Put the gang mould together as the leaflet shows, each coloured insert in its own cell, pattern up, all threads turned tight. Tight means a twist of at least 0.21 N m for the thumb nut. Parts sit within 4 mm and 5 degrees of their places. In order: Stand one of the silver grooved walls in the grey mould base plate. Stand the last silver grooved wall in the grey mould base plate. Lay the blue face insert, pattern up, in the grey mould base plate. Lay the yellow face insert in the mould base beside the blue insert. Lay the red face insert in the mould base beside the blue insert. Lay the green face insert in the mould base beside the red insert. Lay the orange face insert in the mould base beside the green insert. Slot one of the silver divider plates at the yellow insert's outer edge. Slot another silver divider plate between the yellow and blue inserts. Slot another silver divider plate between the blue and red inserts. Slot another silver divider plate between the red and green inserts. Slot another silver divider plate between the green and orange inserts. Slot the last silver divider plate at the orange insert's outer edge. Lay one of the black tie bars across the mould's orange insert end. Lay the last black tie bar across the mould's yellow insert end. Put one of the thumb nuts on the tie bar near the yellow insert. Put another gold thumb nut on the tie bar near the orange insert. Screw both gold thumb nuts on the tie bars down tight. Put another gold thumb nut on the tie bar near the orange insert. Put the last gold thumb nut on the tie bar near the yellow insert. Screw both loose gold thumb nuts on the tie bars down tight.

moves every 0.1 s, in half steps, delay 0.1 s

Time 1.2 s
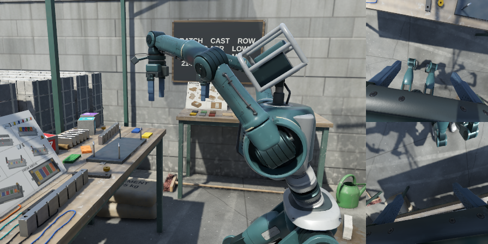C513 R523550593499600499477499403110e594515611 L471539517500600500523500597110e517505461

hold
R514512505500502500500
R533528513500504500500
R553544523500506500500
R568556530500506500500
R571560530500506500500e559588535
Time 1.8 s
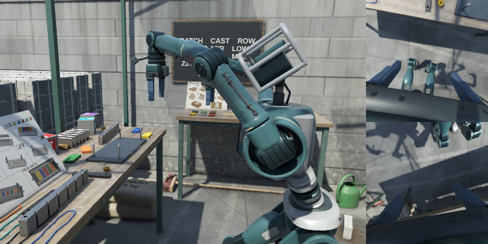C513 R532557597499600499474499403110e600522615 L471539517500600500523500597110e517505461

R565556527500508500500e545594530
R557550524501508498500e523612533
R542542517501506498500e514590521
R529534512501504498500e523544503
R524528511501504498500e539508489
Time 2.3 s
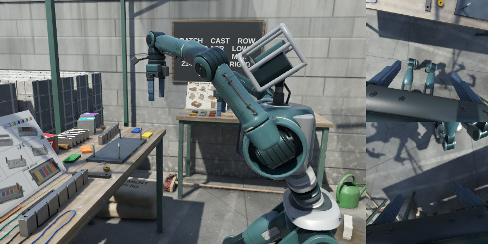C513 R546570603499600499469499405110e610549624 L471539517500600500523500597110e517505461

R524528511501504498500
R523530510498504499500
R508544509498508499500
R486566505500514500500
R457564497500514500500
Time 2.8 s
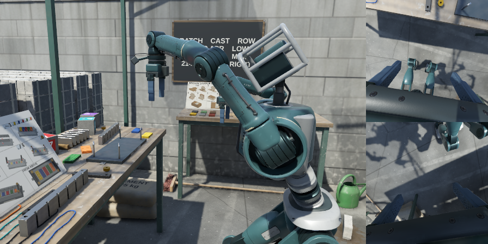C513 R550581605499600499463499407110e621547619 L472539517500600500523500597110e517505461

R431540487500512500500
R425520482500508500500
R439510483500506500500e391596532
R454502487502506501500e421556514 Le498498499
R457498487502504501500e439522506 Le498502499
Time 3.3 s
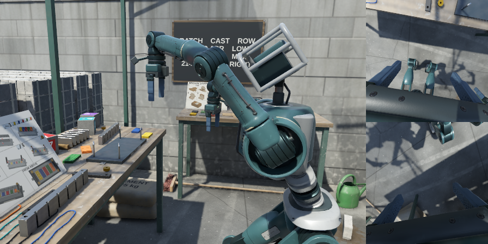C513 R534589602500600499455499411110e600564628 L471539517500600500523500597110e517505461

R457498490500504500500e446504504
R451494488500504500500e445498503
R441484482500508500500e434486497 Le501500498
R432476480500510500500e428476495 Le501500498
R429460480500514500500e427460489 Le499500502
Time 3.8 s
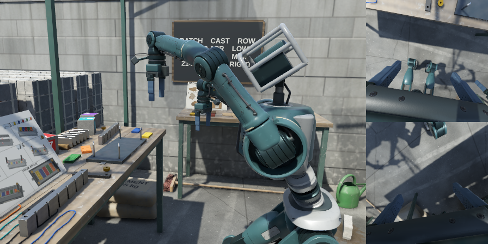C513 R518586597500600500449500414110e579564628 L471539517500600500523500597110e517505461

R430440479499516502500e429442483
R439422481500518503500e445426480
R451414485502520501500e457414474
R469422491500516500500e473428476
R482440494500510500500e488444480
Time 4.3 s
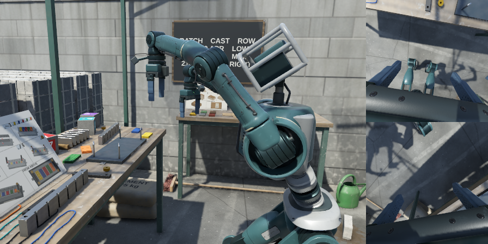C513 R504568593500600500436500423110e566548623 L471539517500600500523500597110e517505461

R494462488502496501500e498458486
R503476477500478503500e505468491
R508482471499468502500e503474492
R509482469500466500500e502474491
R509480466500464500500e501472488
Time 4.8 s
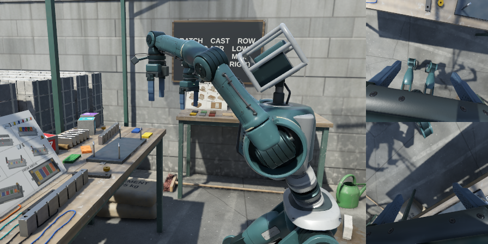C513 R504559588500600500448500415110e565537619 L471539517500600500523500597110e517505461

R509480466500464500500e501474488
R508484471500466500500e501474488
R507486475500470500500e504474488
R505490484498482499500e503482492
hold
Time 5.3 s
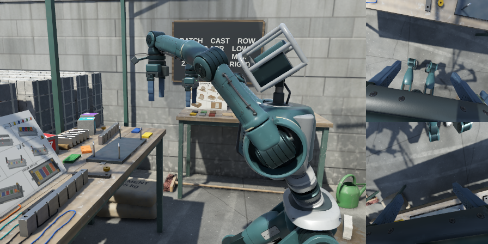C513 R506555580500600500476500403110e565529616 L471539517500600500523500597110e517505461

R500500500500500500500
hold
hold
B505498501
B515494503
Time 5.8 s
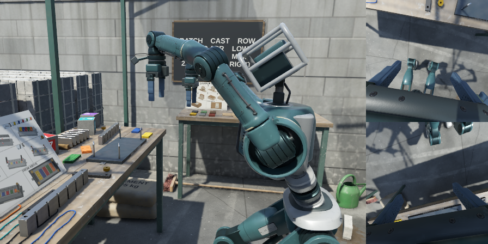C513 R506554580500600500477500403110e565529616 L471538517499600500523500597110e516505461

B527490505
B538486507
B548483508
B554480510
B558479511
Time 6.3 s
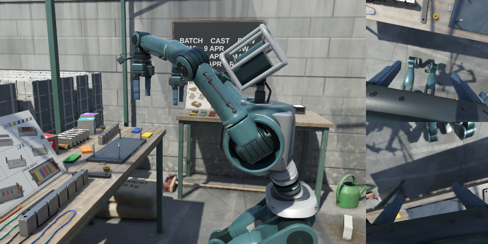C513 R484554590500600500480500402110e542529628 L451539526499600500521500598110e498505471

B559478511
B556479510
B551481509
B543484508
B534488506
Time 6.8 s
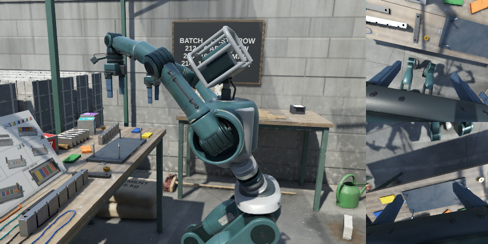C513 R456554603500600500483500401110e516529641 L425539538500600500517500598110e476505483

B523492504
B511496502
hold
hold
hold
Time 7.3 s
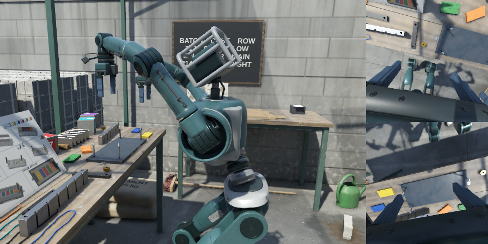C513 R448554606500600500484500401110e504529646 L418539541500600500516500599110e467505488

hold
hold
hold
L496508479500488500460
L489516456500474500460e491494453
L481524432500462500460e485498428
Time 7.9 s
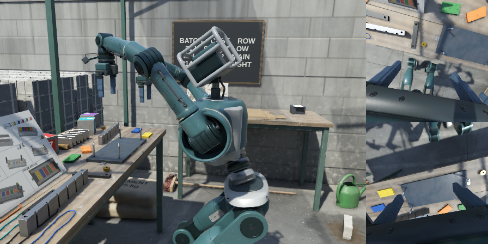C513 R448554606500600500484500401110e504529646 L417539539500600499513501599110e467504486

L477532416500452500460e485502418
L474534409500446500462e485508412
L475534405500446500500e491510417
L475536405500446500500e493514421
L475534405500444500500e490522421
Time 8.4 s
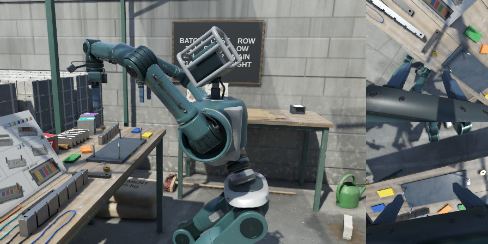C513 R448554606500600500484500401110e504529646 L410549514499600500464500593061e463506460

L474534406500444500500e490528424
L474536406500446500500e492532428
L475536405498444499500e497532435
L475534405498444499500e499534439
L474534404500444500500e501534443
